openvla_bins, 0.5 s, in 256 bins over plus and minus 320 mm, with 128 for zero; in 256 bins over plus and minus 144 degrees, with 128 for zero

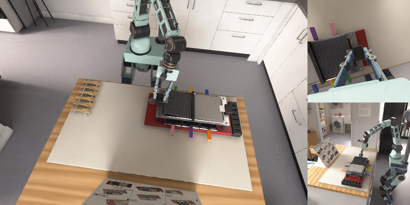R 34 -37 919, -20 72 67, -98 -20 -8, 37. Base. Camera 892, 4 -57 -82

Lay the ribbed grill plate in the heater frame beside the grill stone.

125 134 137 127 134 124 49 128 128 128
